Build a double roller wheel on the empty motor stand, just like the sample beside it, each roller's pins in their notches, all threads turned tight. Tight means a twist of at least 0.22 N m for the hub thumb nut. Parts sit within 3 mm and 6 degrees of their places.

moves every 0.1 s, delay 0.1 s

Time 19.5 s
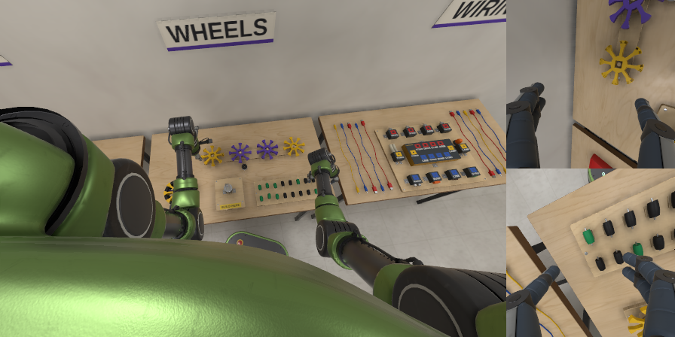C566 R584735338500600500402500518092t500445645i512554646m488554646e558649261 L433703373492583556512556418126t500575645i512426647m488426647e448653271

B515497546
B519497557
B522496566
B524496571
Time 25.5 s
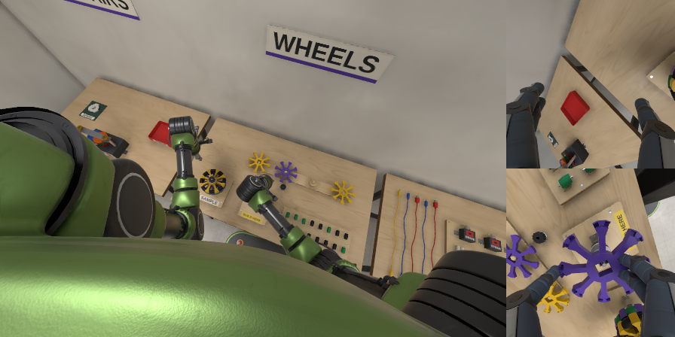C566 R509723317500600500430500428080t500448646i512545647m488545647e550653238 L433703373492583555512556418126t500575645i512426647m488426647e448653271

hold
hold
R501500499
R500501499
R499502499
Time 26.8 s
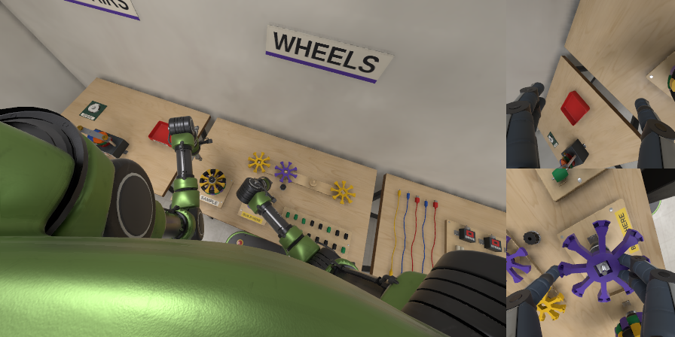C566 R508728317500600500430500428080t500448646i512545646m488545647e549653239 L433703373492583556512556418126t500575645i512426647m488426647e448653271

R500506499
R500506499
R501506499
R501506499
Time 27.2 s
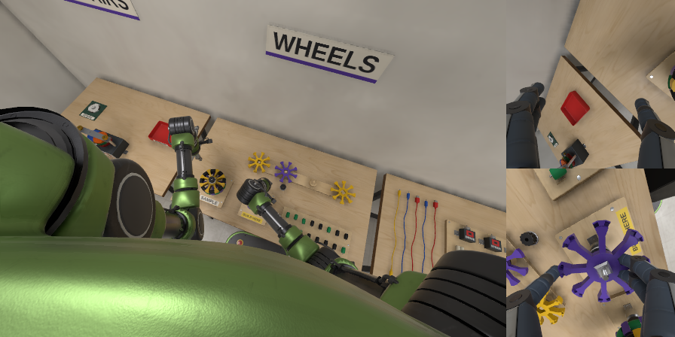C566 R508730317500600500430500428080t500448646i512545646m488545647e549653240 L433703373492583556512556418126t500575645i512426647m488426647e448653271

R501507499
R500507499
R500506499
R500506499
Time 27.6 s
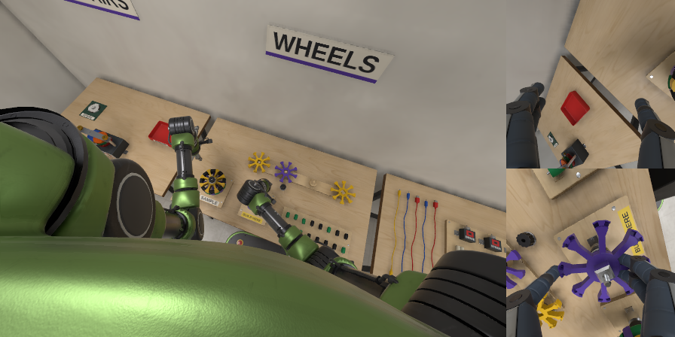C566 R508733317500600500430500428080t500448646i512545646m488545647e549653240 L433703373492583556512556418126t500575645i512426647m488426647e448653271

R500506499
R500506499
R501504499
hold
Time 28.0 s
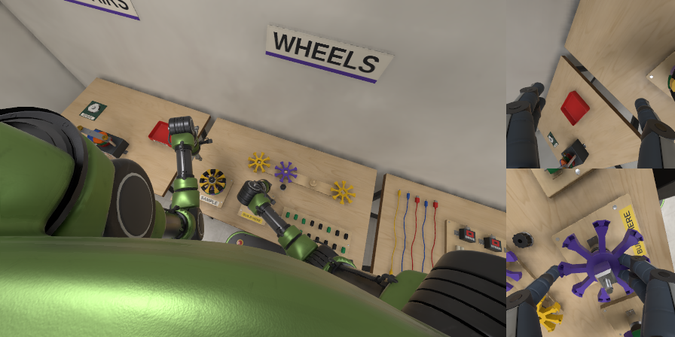C566 R508735317500600500430500428080t500448646i512545646m488545647e548652241 L433703373492583556512556418126t500575645i512426647m488426647e448653271

hold
Rt500512500i500490500m500490500
Rt500505500i500496500m500496500
R501499500t500499500i500501500m500501500
R501498500t500498500i500502500m500502500
R501497500t500497500i500503500m500503500
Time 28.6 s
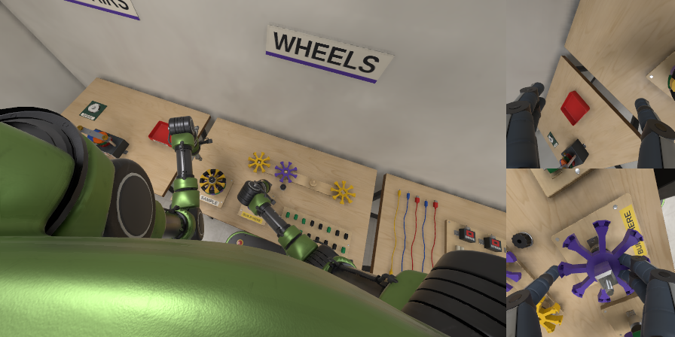C566 R508736317500600500430500428082t500447645i512546647m488546647e548652241 L433703373492583556512556418126t500575645i512426647m488426647e448653271

R501496499t500496500i500503500m500503500
R500495499t500495500i500510500m500510500
R500495499t500498500i500511500m500511500
R500496499i500510499m500509499
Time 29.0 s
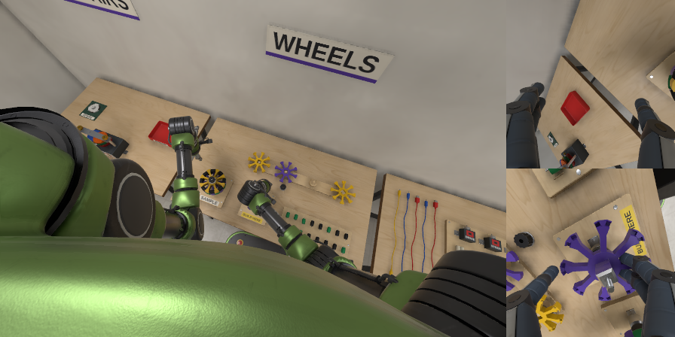C566 R508735317500600500430500428091t500443646i512551647m488551647e548652241 L433703373492583555512556418126t500575645i512426647m488426647e448653271

Ri500506499m500502500
Ri500501500m500499500
Ri500497500
hold
R501498499t500504500i500496500m500496500
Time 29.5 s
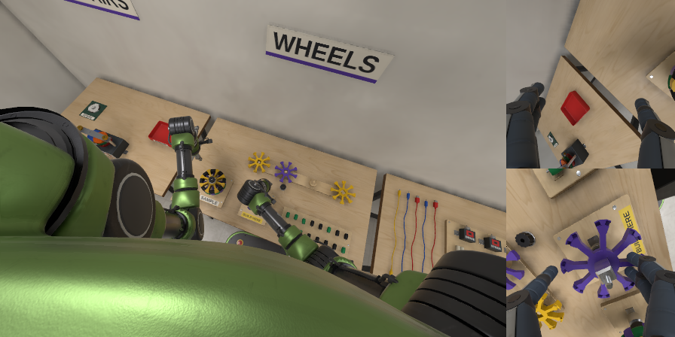C566 R508734317500600500430500428099t500443646i512559646m488557647e548652241 L433703373492583556512556418126t500575645i512426647m488426647e448653271

R502492497500501500500t500512500i500489500m500488500
R504485495500503500500t500512500i500487500m500488500
R506482492500507500500t500512500i500487500m500488500
R509482489500510500500t500512500i500487500m500488500
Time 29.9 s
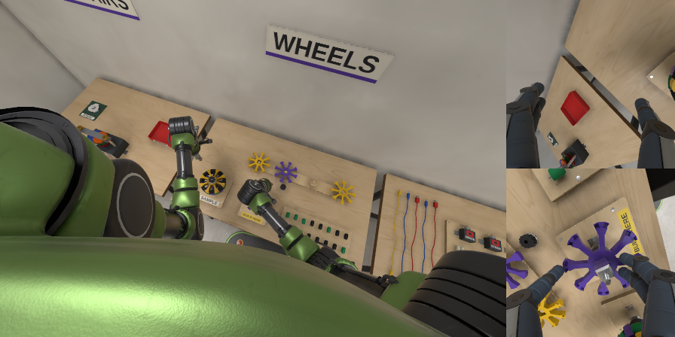C566 R509731316500600500429500430077t500453646i512547646m488547647e549653239 L433703373492583555512556418126t500575645i512426647m488426647e448653271

R513486484500515500500t500512500i500487500m500488500
R517490480500518500500t500512500i500488500m500488500
R519494478500521500500t500512500i500488500m500488500
R520497477500522500500t500512500i500488500m500488500
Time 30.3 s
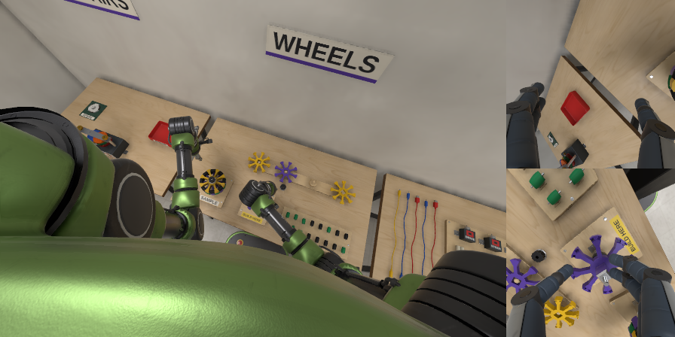C566 R513726311500600500417500444048t500468646i512533646m488533647e552653236 L433703373492583556512556418126t500575645i512426647m488426647e448653271

R520499477500523500500t500508500i500488500m500488500
R520502476500523499500t500506500i500496500m500495500
R520504477500523499500t500504500i500495500m500495500
R520507476499523500500t500504499i500498500m500498499
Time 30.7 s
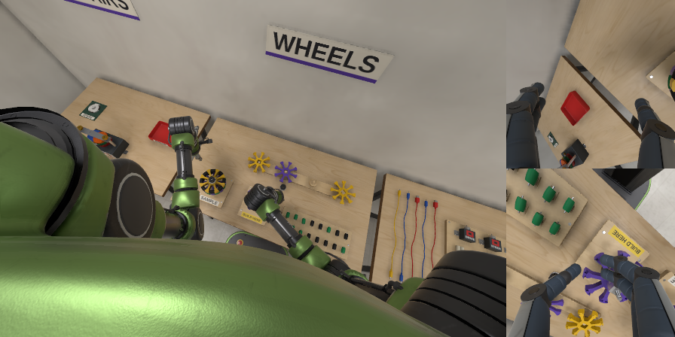C566 R520726303500600501405500469027t500478646i512522646m488522647e556653231 L433703373492583556512556418126t500575645i512426647m488426647e448653271

R520511477499523500500t500501500i500497500m500498500
R520514476500523500500
R520517477500522500500
R520518476500522500500
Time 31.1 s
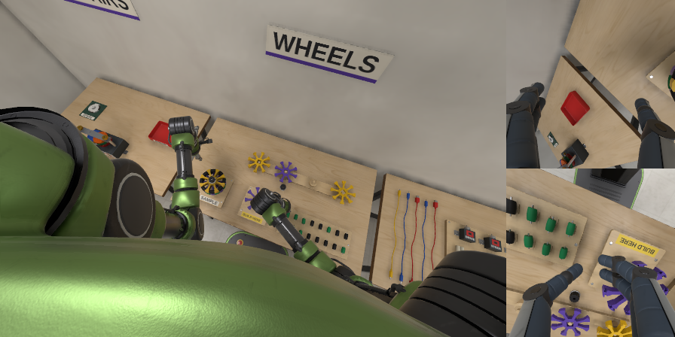C566 R527730295500600500400500497023t500480646i512519646m488520647e559653228 L433703373492583556512556418126t500575645i512426647m488426647e448653271

R519520477500522500500
R519520478500521500500
R516520481500518500500
R513520485500514500500
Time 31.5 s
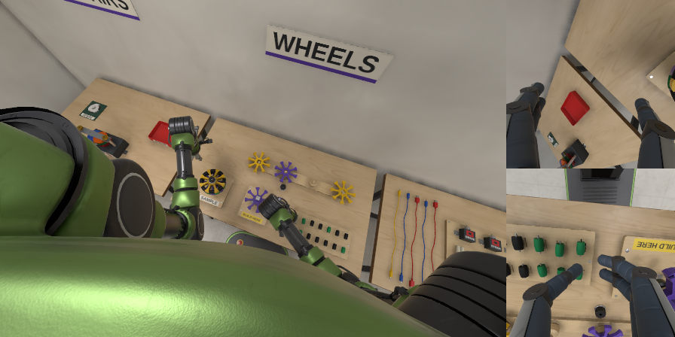C566 R534737288500600500403500523023t500480646i512519646m488519647e561653224 L433703373492583556512556418126t500575645i512426647m488426647e448653271

R509519489500510500500
R506517492499507500500
R503511495
R501505498500502500500
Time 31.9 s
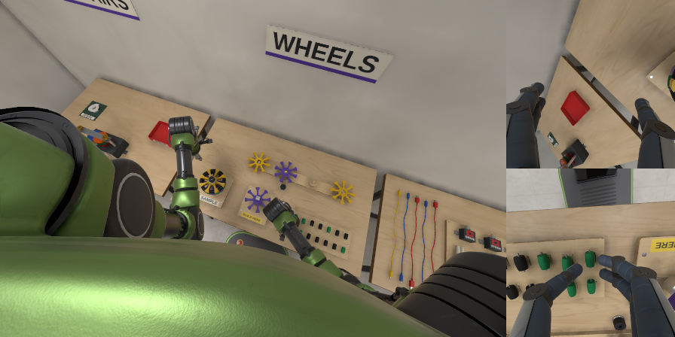C566 R537744284500600500406500535023t500480646i512519646m488519647e561653223 L433703373492583556512556418126t500575645i512426647m488426647e448653271

hold
hold
hold
R500505499500501500500t500499500i500502500m500501500
R500511499500502500500
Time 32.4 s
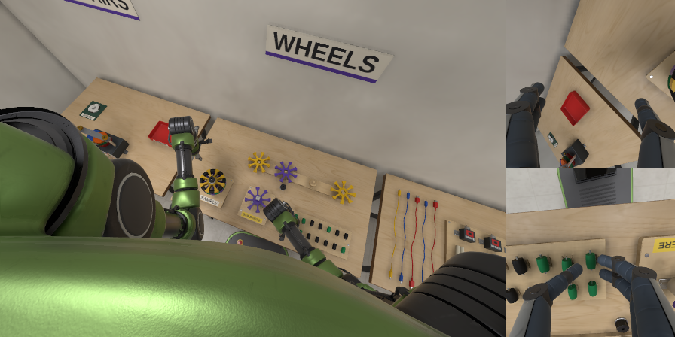C566 R537744284500600500407500536023t500480646i512519646m488519647e561653223 L433703373492583556512556418126t500575645i512426647m488426647e448653271

R500515499500503500500
R500514499
R500510499
hold
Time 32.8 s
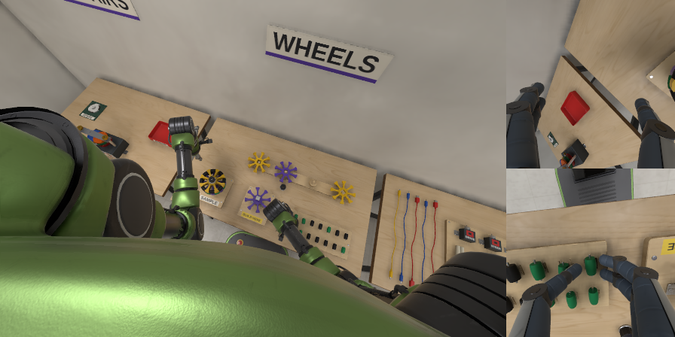C566 R537749284500600500408500538025t500479646i512521646m488520647e560653225 L433703373492583555512556418126t500575645i512426647m488426647e448653271

hold
hold
Rt500505500i500496500m500495500
hold
Rt500506500i500496500m500495500
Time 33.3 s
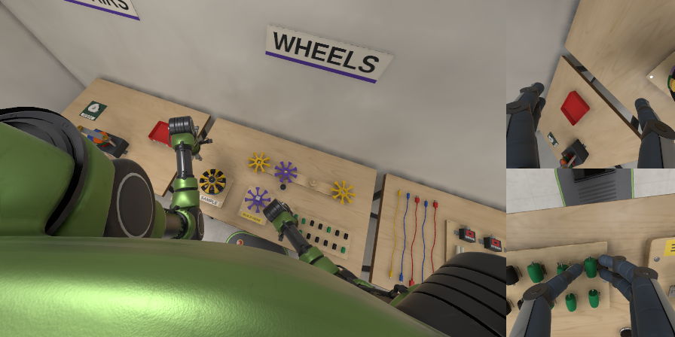C566 R537750284500600500408500538021t500481646i512519646m488518647e559653225 L433703373492583556512556418126t500575645i512426647m488426647e448653271

Rt500506500i500495500m500495500
Rt500506500m500495500
Rt500500499i500498500m500499499
Rt500504498i500498499m500497498
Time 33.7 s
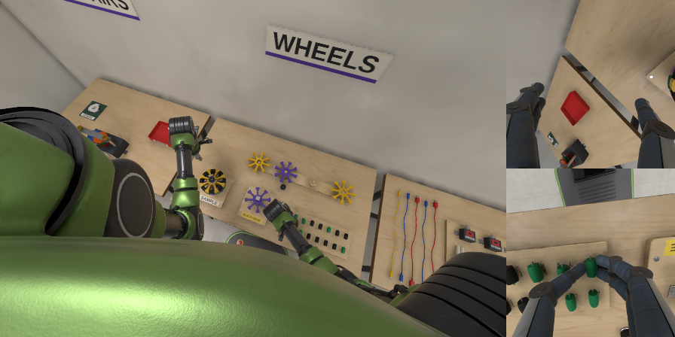C566 R537750284500600500408500538013t500485647i512516647m488515648e559653225 L433703373492583556512556418126t500575645i512426647m488426647e448653271

Rt500508496i500496498m500494497
R500498499500499500500t500510496i500494497m500493497
R499487500500497500500i500494498m500493498
R498477501500493500500
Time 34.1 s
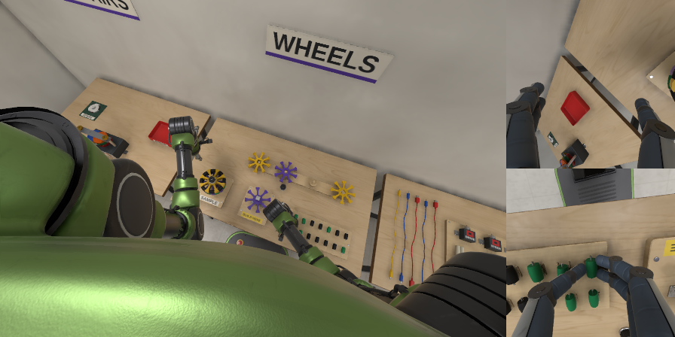C566 R537750284500600500407500538012t500486645i512515646m488515646e559653225 L433703373492583555512556418126t500575645i512426647m488426647e448653271

R494475503499483500500
R490480505497474499500
R486484508497467499500
R485486509497464498500
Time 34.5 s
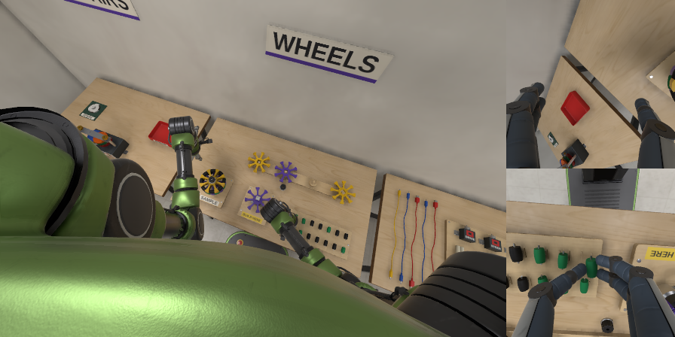C566 R534742285501600498401501517012t500486645i512516646m488515647e561653223 L433703373492583556512556418126t500575645i512426647m488426647e448653271

R485487509497463498500
R485487508497463498500
R485487508497463498500
R485487507498463497500
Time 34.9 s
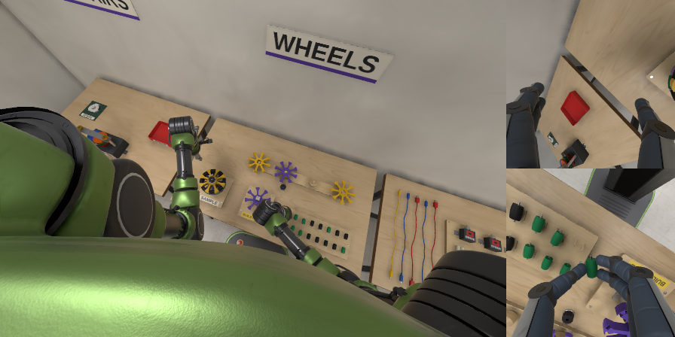C566 R529737289505600495404503472012t500486645i512516646m488515647e562653224 L433703373492583555512556418126t500575645i512426647m488426647e448653271

R485487508499463497500
R485487507499463497500
R485487508499463497500
R486487507499463497500
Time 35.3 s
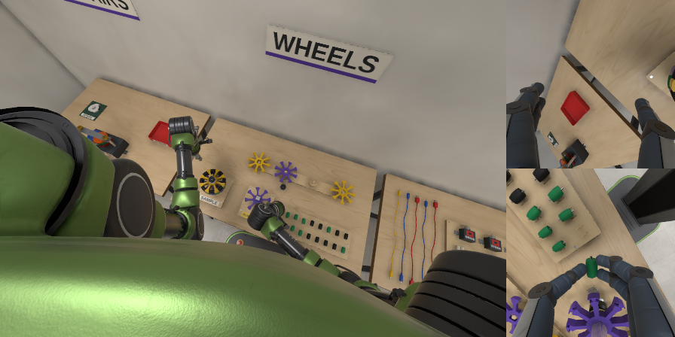C566 R524733292510599496426505432012t500487645i512516646m488515647e563653224 L433703373492583556512556418126t500575645i512426647m488426647e448653271

R486487507500463497500
R486488507500463496500
R485489508501463496500
R485492507501463497500
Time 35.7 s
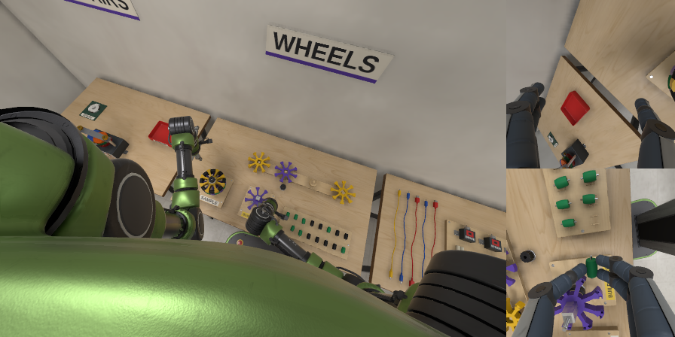C566 R519728295516599501464507407012t500487645i512516646m488515647e566652223 L433703373492583556512556418126t500575645i512426647m488426647e448653271

R485494507501464497500
R486496507502464497500
R486497507502464498500
R487500506503466498500
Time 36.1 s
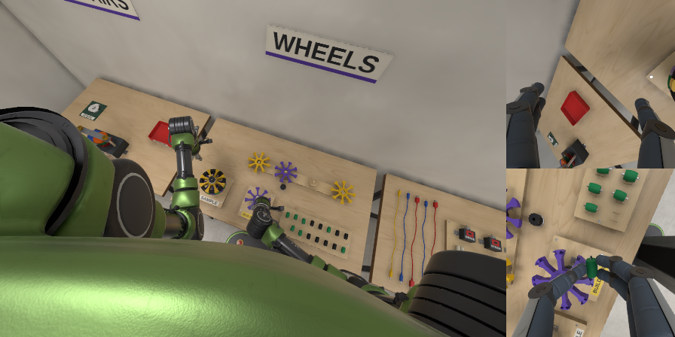C566 R513726298518598510508509401012t500487645i512516646m488515647e568652221 L433703373492583556512556418126t500575645i512426647m488426647e448653271

R490507505502474499500t500507498i500493497m500492497
R494514503502483499500
R497513501501491500500
hold
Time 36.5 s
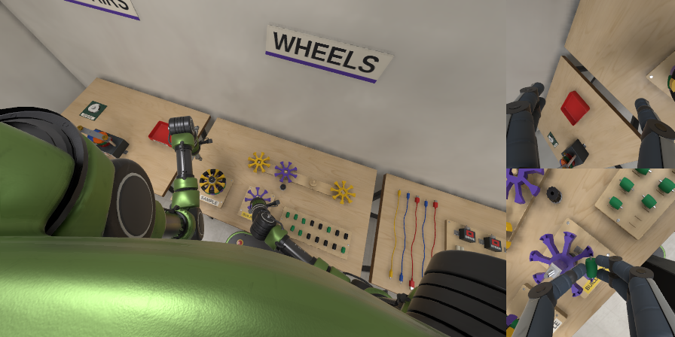C566 R510729300516597517537510408012t500486645i512515646m488515646e570651219 L433703373492583556512556418126t500575645i512426647m488426647e448653271

hold
hold
hold
R500500499500499500500
R500501499500497499500
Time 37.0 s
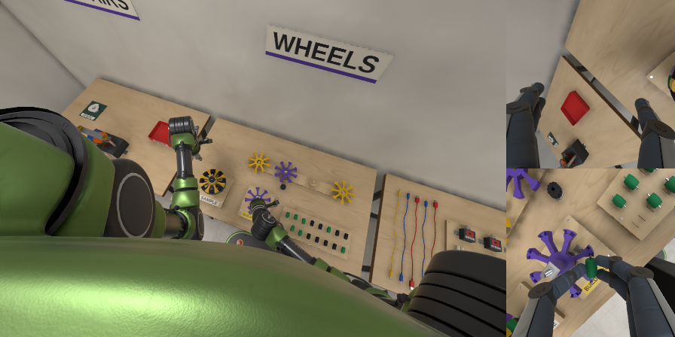C566 R510730300515597518539511409012t500486646i512515646m488514646e570651219 L433703373492583556512556418126t500575645i512426647m488426647e448653271

R500502499500497499500
R500503499
R500503499
R499503499
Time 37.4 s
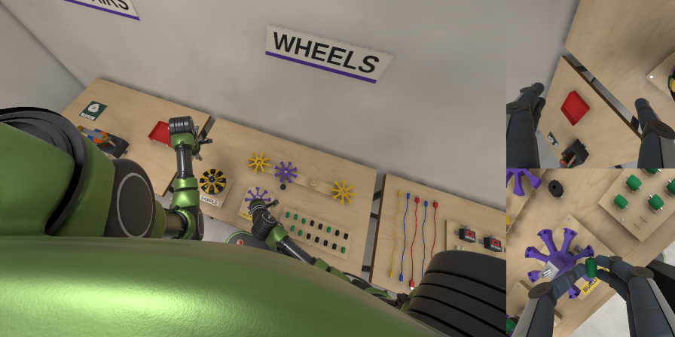C566 R510731300515597518542510410012t500486646i512515646m488514646e569651219 L433703373492583555512556418126t500575645i512426647m488426647e448653271

R499503499499500502500
R500503499498500505500
R502503499496500508500
R503504500495500511500
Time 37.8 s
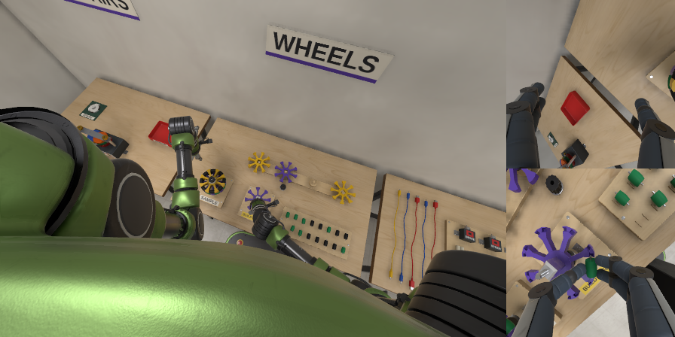C566 R509733300512598516542510410012t500486646i512515646m488514646e569651219 L433703373492583556512556418126t500575645i512426647m488426647e448653271

R503504500495500511500
R503504500496500511500
R502502500497500508500
hold
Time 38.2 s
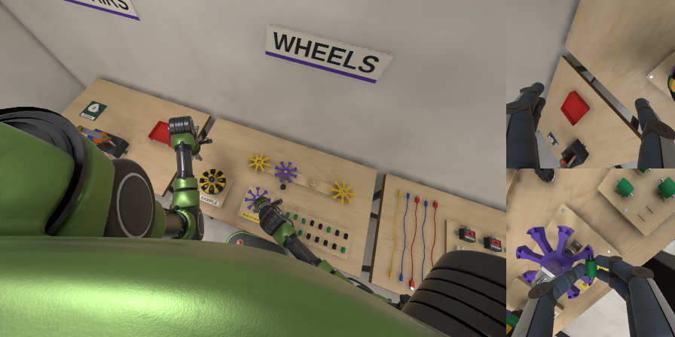C566 R510734300499599511540510409012t500486646i512515646m488514646e569651216 L433703373492583556512556418126t500575645i512426647m488426647e448653271

hold
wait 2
Rt500504498i500497499m500497499
Rt500501500i500499500m500499500
Rt500498500i500502500m500502500
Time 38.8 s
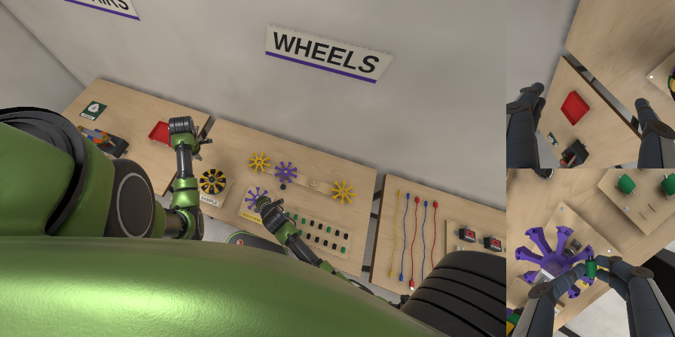C566 R510734301497599510540510409012t500485646i512515646m488514646e569651215 L433703373492583555512556418126t500575645i512426647m488426647e448653271

Rt500497500i500503500m500503500
Ri500503500
Rm500502500
Rt500498500i500499500
Ri500499500
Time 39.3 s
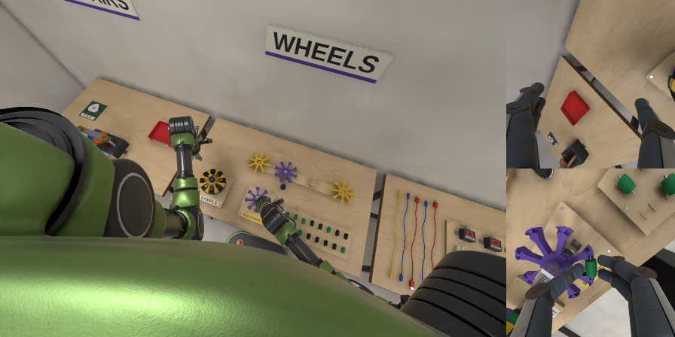C566 R510734301497599510540510409019t500482646i512518646m488518647e569651215 L433703373492583555512556418126t500575645i512426647m488426647e448653271

R501493498500501500500i500500501
R502482498500504500500
R506477498500511500500
R510483498500522500500
R515493498501530500500
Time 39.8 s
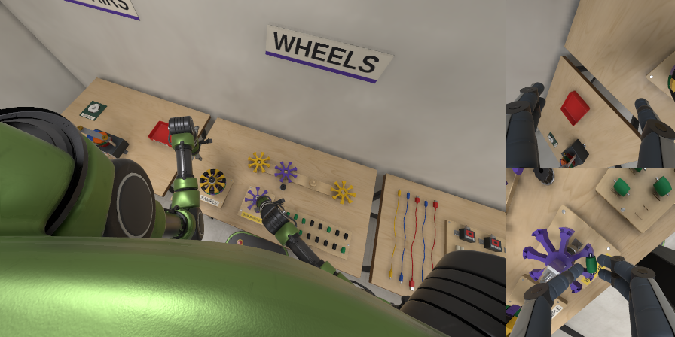C566 R511730300497599510536510407020t500481646i512518647m488518647e570650214 L433703373492583556512556418126t500575645i512426647m488426647e448653271

R517499498501535500500
R517501498501537500500
R517502498501538500500
R517504498501538500500
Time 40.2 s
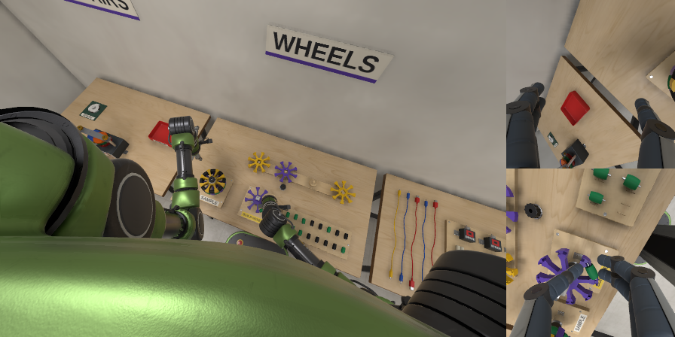C566 R516728300501599510498510401020t500481646i512518647m488518647e571650215 L433703373492583556512556418126t500575645i512426647m488426647e448653271

R517506498501537500500
R516508498501537500500
R517509498500537499500
R517509498500537499500
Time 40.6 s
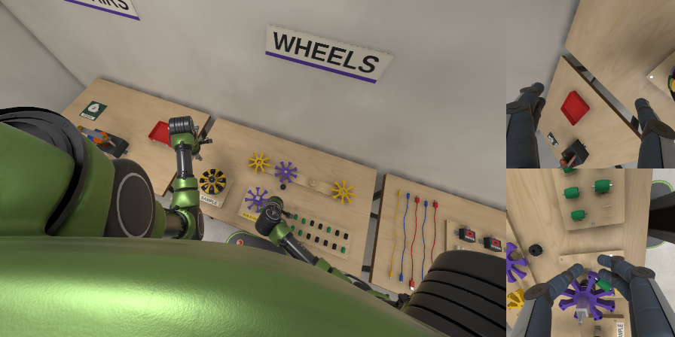C566 R523730299505599510454511412020t500481646i512518647m488518647e568651218 L433703373492583555512556418126t500575645i512426647m488426647e448653271

R517509498500537499500
R517509498501537499500
R518509498500537499500
R518509498500537499500
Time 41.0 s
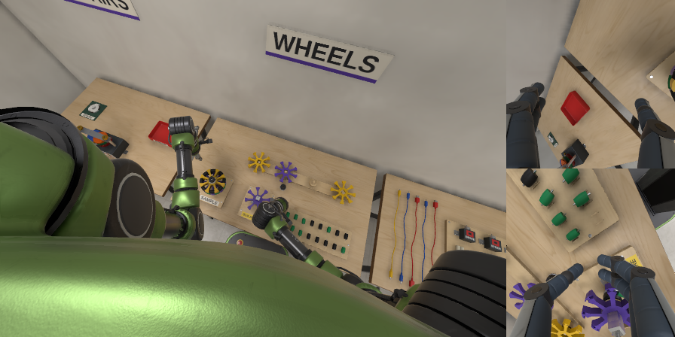C566 R529734299510599507420512441020t500481646i512518647m488518647e563653223 L433703373492583556512556418126t500575645i512426647m488426647e448653271

R518509498500537499500
R517509498500537499500
R517509498500537499500
R517509499500536499500
